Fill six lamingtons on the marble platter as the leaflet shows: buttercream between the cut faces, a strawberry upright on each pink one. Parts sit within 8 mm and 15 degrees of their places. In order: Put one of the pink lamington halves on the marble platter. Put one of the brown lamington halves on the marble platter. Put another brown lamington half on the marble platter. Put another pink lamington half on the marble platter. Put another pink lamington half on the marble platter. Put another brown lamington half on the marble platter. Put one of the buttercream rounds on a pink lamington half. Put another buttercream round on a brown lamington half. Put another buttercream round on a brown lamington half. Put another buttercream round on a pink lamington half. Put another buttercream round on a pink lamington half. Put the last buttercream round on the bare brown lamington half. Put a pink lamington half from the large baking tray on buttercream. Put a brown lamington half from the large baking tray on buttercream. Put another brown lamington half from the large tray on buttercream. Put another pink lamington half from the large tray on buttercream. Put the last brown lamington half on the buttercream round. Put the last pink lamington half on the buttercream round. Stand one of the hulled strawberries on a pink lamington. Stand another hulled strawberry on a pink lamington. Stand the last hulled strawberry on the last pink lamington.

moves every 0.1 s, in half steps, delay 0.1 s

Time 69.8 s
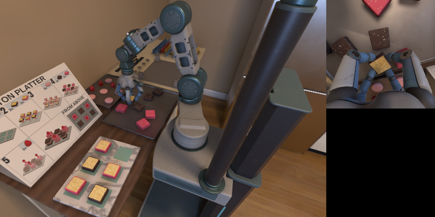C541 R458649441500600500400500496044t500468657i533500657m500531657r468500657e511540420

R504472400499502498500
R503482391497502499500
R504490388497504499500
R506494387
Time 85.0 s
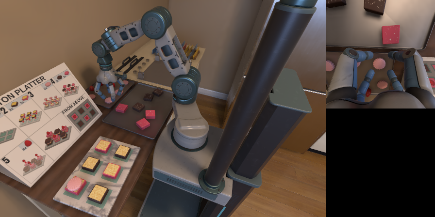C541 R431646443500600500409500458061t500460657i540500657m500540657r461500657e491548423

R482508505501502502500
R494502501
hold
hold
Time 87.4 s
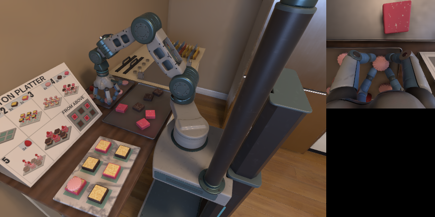C541 R426656445500600500408500460041t500470657i530500657m500530657r471500657e483553425

R523454485500494500500
R540452461500488500500
R555460435500480500500
R558470415499476498500
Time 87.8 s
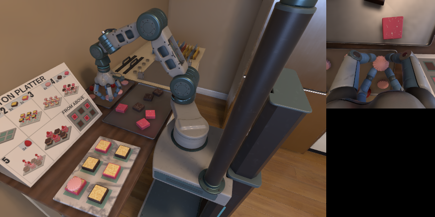C541 R430648442500600501410500456041t500470657i530500657m500530657r471500657e490547422

R553478402499474498500
R543484396499474498500
R535488391499474498500
R527490389497474499500
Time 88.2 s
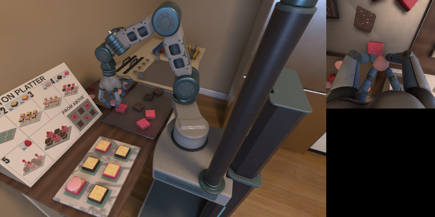C541 R441643422499600501419500441041t500470657i530500657m500530657r471500657e503541414

R522492387497476499500
R519492386499478498500
R515494387499478498500
R512496386499480498500
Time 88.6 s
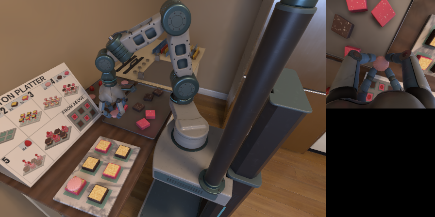C541 R446641399499600500431500428041t500470657i530500657m500530657r471500657e508538408

R509496385499482498500
R509496385499484498500e480506468
R506498387497484499500
R506498387497486499500
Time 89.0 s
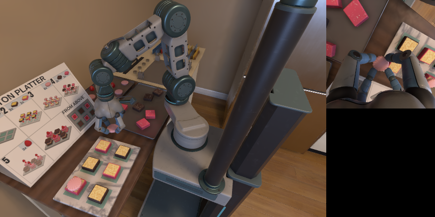C541 R449640375500600501441501419041t500470657i530500657m500530657r471500657e504538402

R500500385498486501500
R500500385500486500500
R501500387500488500500
R499502386497490499500
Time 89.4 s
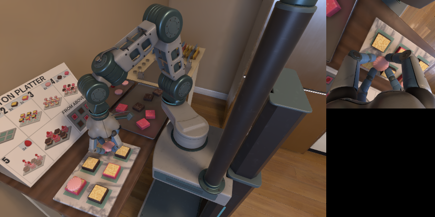C541 R450640351500600501450500413041t500470657i530500657m500530657r471500657e497540392

R498504385497492499500
R498504389498492501500
R496504395498494501500
R496504415498496501500
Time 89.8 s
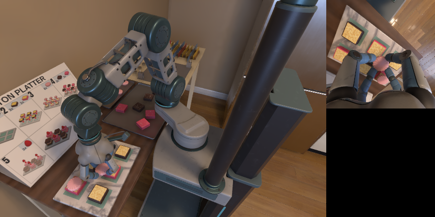C541 R449641327500600500456500410041t500470657i530500657m500530657r471500657e488543378

R499504445500496500500
R499502473
hold
R499500498498500501500
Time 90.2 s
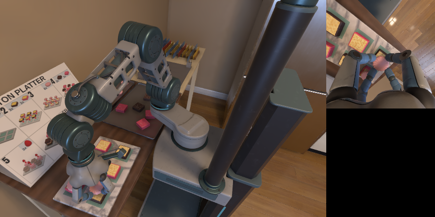C541 R449641314501600501458501409041t500470657i530500657m500530657r471500657e483546369

hold
hold
R498512501
R498526501498500501500e501514497
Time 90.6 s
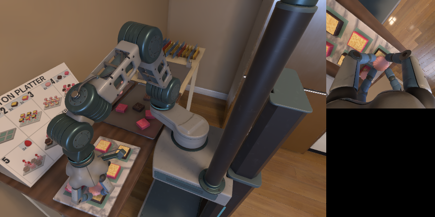C541 R449641313500600500458500409041t500470657i530500657m500530657r471500657e483546369

R499534503
R501532502t500503499i495500498m500494498r505500498
R500522500t500501499i498500499m500498499r502500499
R500512500t500499500i501500500m500501500r499500500
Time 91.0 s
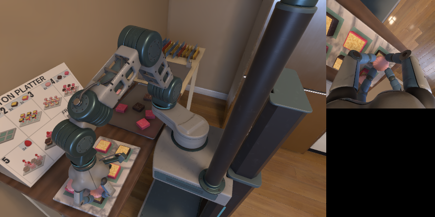C541 R449647314500600499458499409041t500470657i530500657m500530657r471500657e483548368

Rt500497500i503500500m500503500r497500500
Rt500495500i505500500m500505500r495500500
Rt500492500i508500500m500508500r491500500
Rt500494501i506500501
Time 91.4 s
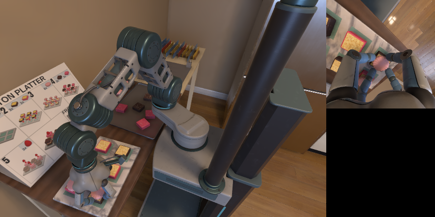C541 R449649314500600499458499409047t500467657i533500657m500533657r468500657e482549367

hold
R500494500r498500500
R500484500
R500472512
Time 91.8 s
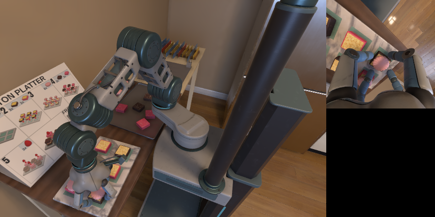C541 R449649314500600499458499409059t500461658i539500658m500539657r461500657e483549368

R498464533500502500500
R496464562500506500500
R494472588502508499500
R493482602502510499500t500502499i496500499m500498500r502500500
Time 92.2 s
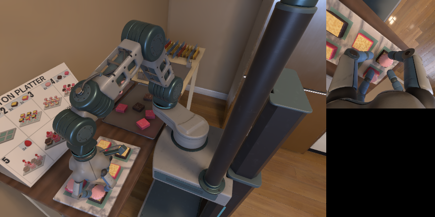C541 R448642320500600499456499410059t500461658i539500658m500539657r461500657e486545374

R492486610500512500500t500505499i492500498m500493499r507500499
R491488611500514500500t500502500i497500499m500499500r501500500
R491488611502514499500t500499501i502500501
R490490609502514499500m500502501r498500501
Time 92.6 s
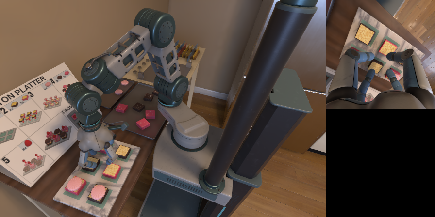C541 R446639343499600499449499414052t500464657i534500656m500536657r464500657e493541388

R488490610502516499500i503500501
R486490611502516499500i501500500
R485492609502516499500
R485494609503518501500
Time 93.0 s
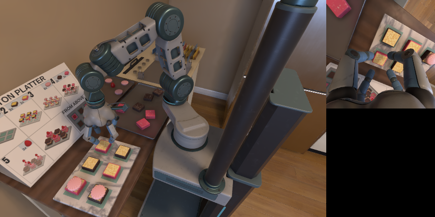C541 R444636366500600499440499420057t500462658i538500658m500538657r462500657e500539399

R485494609503520501500
R483494610500520500500
R481494609500518500500
R481496609502518499500
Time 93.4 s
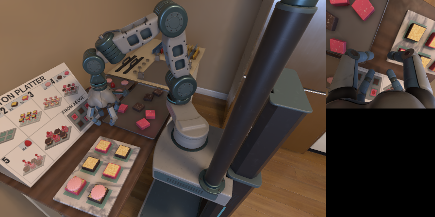C541 R440635389500600499429499429057t500462658i538500657m500538658r462500658e503538405

R480496607503520501500
R480498607501520502500
R481498609501520502500e488516532
R478500608502518499500
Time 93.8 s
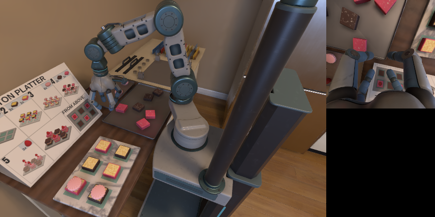C541 R436634412500600499420499440057t500462658i538500657m500538658r462500658e502540411

R478500608502518499500
R473502607501518502500
R473502607501520502500
R475502608503518501500
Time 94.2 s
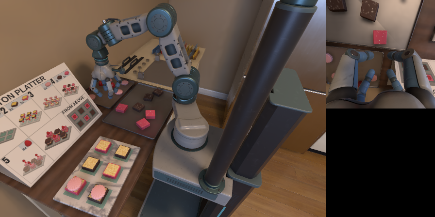C541 R431634435500600499413500451057t500462658i538500657m500538658r462500658e497544419

R473506607503516501500
R472508605503516501500
R473508607501516502500
R470512606501516502500
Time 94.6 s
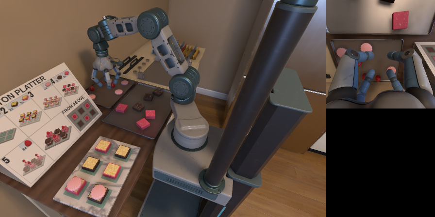C541 R426635457500600500408500462057t500462658i538500657m500538658r462500658e488550428

R470516606503514501500
R468520603503512501500
R467526601503510501500
R468534591503510501500
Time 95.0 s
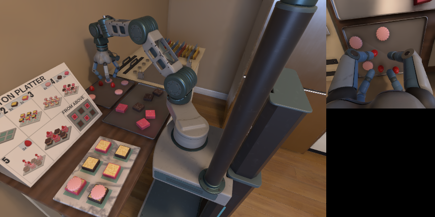C541 R420638480500600500404500472057t500462658i538500657m500538658r462500658e477560439

R473544575
R481542547501504502500
R490530524
R495516507
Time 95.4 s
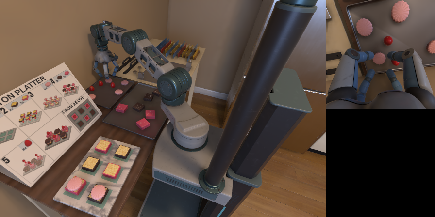C541 R415646496500600499403500477057t500462658i538500657m500538658r462500658e468576448

R497506499503500501500
hold
hold
hold
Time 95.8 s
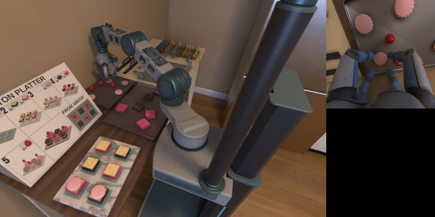C541 R414649496500600500403500477057t500462658i538500657m500538658r462500658e467577448

hold
R500514500
R501528502
R501536502e502522508
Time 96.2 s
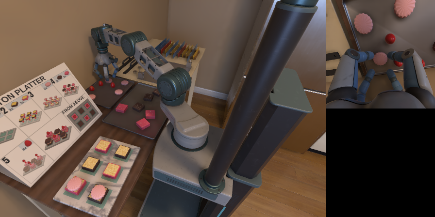C541 R414650496500600500403500477057t500462658i538500657m500538658r462500658e467577448

R500536500t500506500i495500500m500495500r505500500e501518506
R500524500
R500510500t500506500i495500500m500495500r505500500
R500502500t500506500i495500500m500495500r505500500
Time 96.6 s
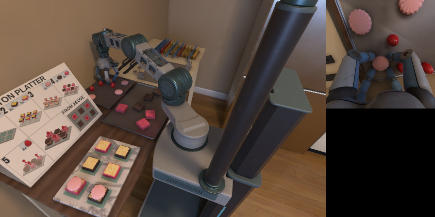C541 R414656497500600500403500477048t500467658i534500657m500534658r466500658e467580449

Rt500506500i495500500m500495500r505500500
Rt500506500i495500500m500495500r505500500
Rt500502499i499500499m500498499r501500499
Rt500505497i494500497m500493497r506500497
Rt500508497i490500496m500489496r510500496
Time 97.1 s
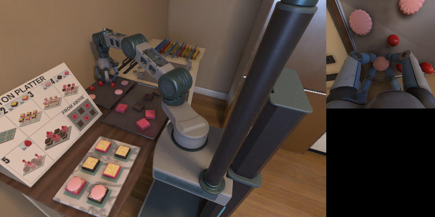C541 R414656497500600501403500477042t500471658i531500658m500532658r469500658e467580449

hold
R500496500
R500486500
R502466495
R509444483500498500500
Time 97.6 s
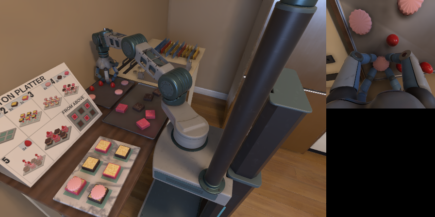C541 R414655497500600500403500477039t500472658i530500657m500530657r471500657e467580449

R519438460500496500500
R529446429500494500500
R540460407497490499500
R541470397497488499500
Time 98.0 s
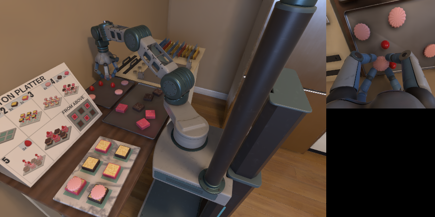C541 R418644489500600501403500474039t500472658i530500657m500530657r471500657e474567444

R539478394497488499500
R535482391499486498500e553450447
R535486391499484498500
R533490390497482499500
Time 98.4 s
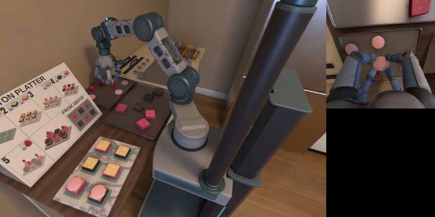C541 R426639467500600501406500466039t500472658i530500657m500530657r471500657e486553432

R530492389497482499500
R525494388497482499500
R523496389499480498500
R522498387499480498500
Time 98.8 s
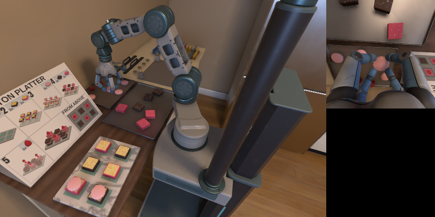C541 R432637444499600501411499454039t500472658i530500657m500530657r471500657e496545422

R519498386499480498500
R515500387497480499500
R510500387497480499500
R510502387499480498500
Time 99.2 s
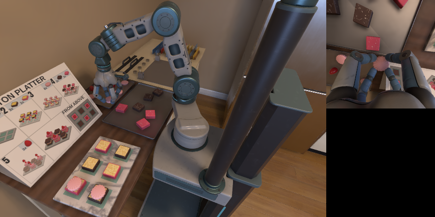C541 R436637420499600501419500441039t500472658i530500657m500530657r471500657e502541413

R507502386499480498500
R505504385497480499500
R501504387497480499500
R499504386499482498500
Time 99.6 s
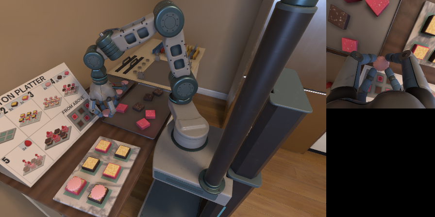C541 R438637396500600500428500430039t500472658i530500657m500530657r471500657e502539407

R496504386500482500500e472508463
R494506387500484500500e468514458
R493506389498486501500
R488508388497486499500
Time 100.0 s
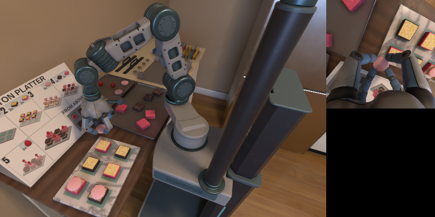C541 R438638372500600501438501422039t500472658i530500657m500530657r471500657e496541399

R484510390497486499500
R486510396498490501500
R487508416498492501500
R490504446
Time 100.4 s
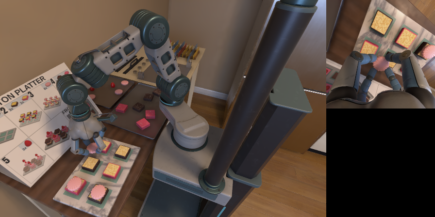C541 R435640349500600500445500416039t500472658i530500657m500530657r471500657e487543388

R495502475
R500500491
hold
hold
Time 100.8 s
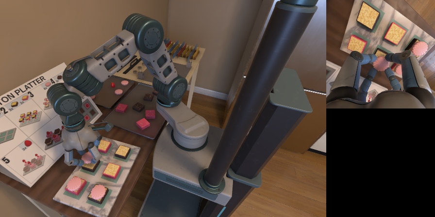C541 R434641341500600499447500415039t500472658i530500657m500530657r471500657e483545383

hold
R500512504501498502500
R500526504503498501500
R499536503
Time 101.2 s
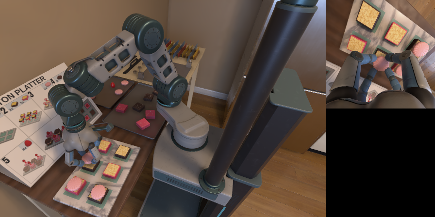C541 R434643342500600500447500415039t500472658i530500657m500530657r471500657e483545383

R498534501t500505498i493501498m501493497r506501498
R500522500t500502499i498500499m500498499r502500499
R501510502t500499500i501500500m500501500r499500500
Rt500497500i503500500m500503500r497500500
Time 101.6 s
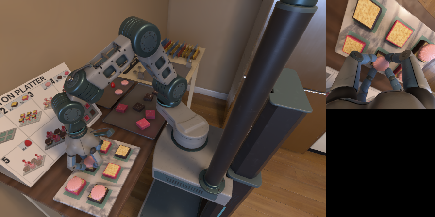C541 R434649342500600501447500415040t500471658i531500657m500531657r470500657e481546381

R500500500t500495500i505500500m500505500r495500500
Rt500488500i510500500m500510500r490500500
Rt500491500i506500500m500507500r493500500
R500500500m500504500
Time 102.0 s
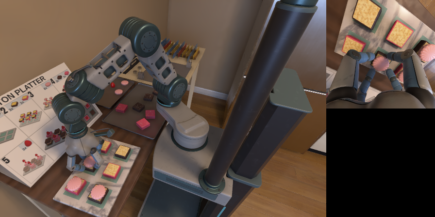C541 R434649342500600500447500415056t500463658i538500657m500538658r463500657e481546381

Rt500500499
R500494500m500499500
R500484500
R502472512
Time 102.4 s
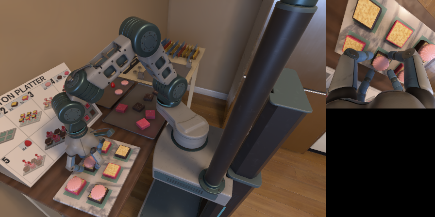C541 R434648342500600500447500415060t500461657i539500657m500540658r461500657e481546381

R507466533500502500500
R512464559
R517470584500504500500
R520478601500506500500t500501500i497500499m500497499r503500499
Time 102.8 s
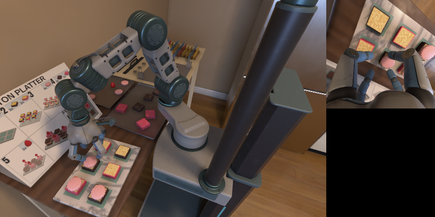C541 R435641350499600500447500415059t500461657i539500657m500539658r461500657e486543387

R521482607500508500500t500504499i492500498m500492498r508500498
R516484608502508499500t500501500i498500500m500497500r502500500
R514484607501508497500t500503499i495500499m500494499r505500499
R512484608501510497500t500500501i500500501m500500501r500500501
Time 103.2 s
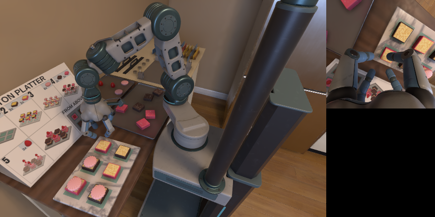C541 R439637373499600500442500418052t500463657i535500656m500534657r465500656e497540399

R510484609500512500500t500503500i495500499m500495499r505500499
R506486609500512500500t500499501i503500501m500504501r497500501
R501488609502514499500
R496488608502516499500
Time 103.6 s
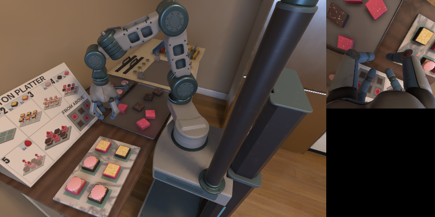C541 R441634396500600499436499424050t500464657i534500657m500533657r466500657e505538407

R493488607502516499500
R487488608501516502500e497512527
R480490607501518502500e487516530
R471492603500520500500
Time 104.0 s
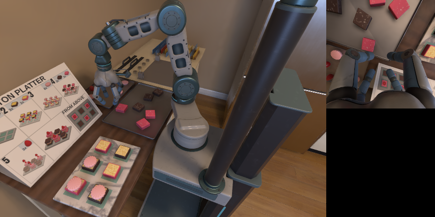C541 R439632419500600499427500432054t500463657i536500657m500536658r464500657e506539412

R460494600502522499500
R444498593502524499500
R433502585501524502500
R421510572501522502500
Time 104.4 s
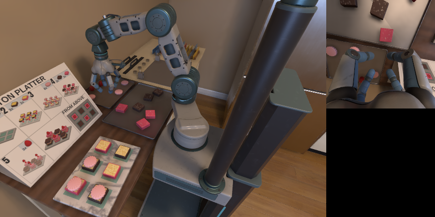C541 R429630439501600499417500445054t500463657i536500657m500537658r464500657e497543419

R410520557503520501500
R406532541503518501500
R404546526503514501500
R420558513501510502500
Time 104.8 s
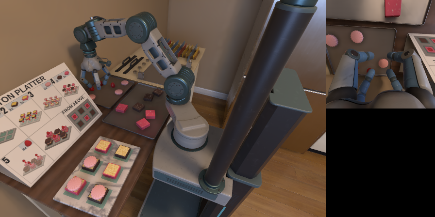C541 R411635451501600499410500457054t500463657i536500657m500537658r464500657e478552425

R442568503502506503500
R465560499e468538504
R485538497
R494518497
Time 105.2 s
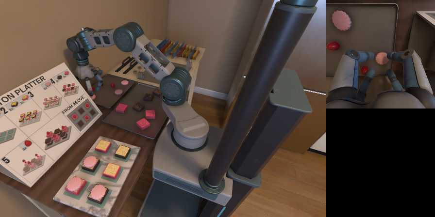C541 R401648452500600499408500460054t500463657i536500657m500537658r464500657e466563427

hold
hold
hold
R502512499
R501524497
